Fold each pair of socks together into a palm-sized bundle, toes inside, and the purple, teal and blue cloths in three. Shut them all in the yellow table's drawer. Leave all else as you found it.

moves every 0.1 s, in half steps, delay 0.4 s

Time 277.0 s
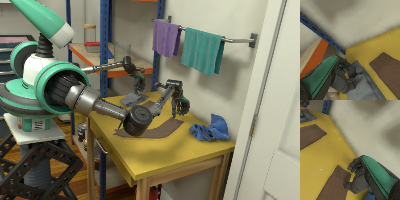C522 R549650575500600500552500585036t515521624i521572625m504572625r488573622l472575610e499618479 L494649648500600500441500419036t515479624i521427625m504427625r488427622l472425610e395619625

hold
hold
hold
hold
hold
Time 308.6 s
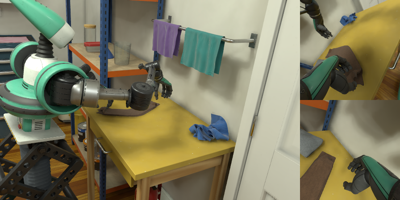C522 R527638603500600501568499573040t515519624i521574625m504574625r488575622l472576610e501600500 L446655590500600500400500496040t515481624i521426625m504425625r487425622l472423609e349617632

R523492422500518502500
R523494422498518502500
R519496428498518500500
R516496443498516500500
R510498462500510500500
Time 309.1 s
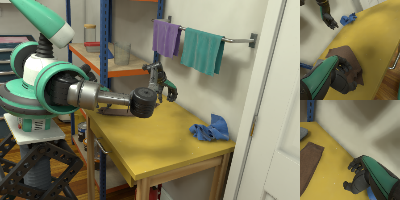C522 R533635583501600501579499562040t515519624i521574625m504574625r488575622l472576610e504600483 L446655590500600500400500496040t515481624i521426625m504425625r487425622l472423609e349617632

R505500481500506500500
hold
hold
hold
L500500500499500496500t500505500i500495500m500495500r500495500l500495500
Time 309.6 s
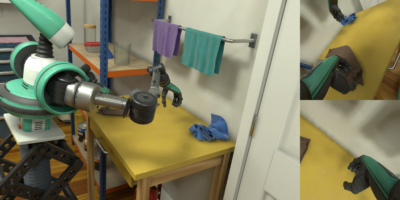C522 R538634567500600501587500550040t515519624i521574625m504574625r488575622l472576610e504599470 L446655590500600500400500496040t515481624i521426625m504425625r487425622l472423609e349617632

L500502500499500494500
L502506500500500490500
L504510499500500488500
L502514500501500492500
L500516498501500496500
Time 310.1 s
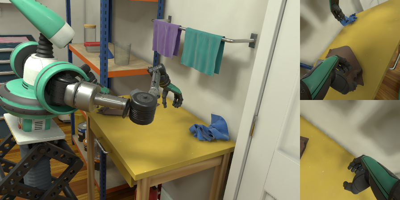C522 R538634566500600500587500549040t515519624i521574625m504574625r488575622l472576610e504599470 L447655590502600500400502496044t515483624i521423625m504423625r487423622l472420610e349617632

L498518498
L498518500
L498516500
L500512500
hold
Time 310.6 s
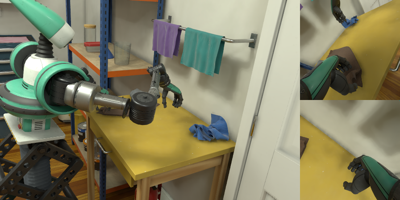C522 R538634566500600500587500549040t515519624i521574625m504574625r488575622l472576610e504599470 L447659590508600501400508496050t515485624i521421625m504420625r487420622l472418609e345617631

Lt501500500
hold
hold
L502506500t501498501i500502500m500503500r500503500l500502500
L504506501t501496500m500501500r500506500l500506500
L504506501t501490499i500505499m500502499
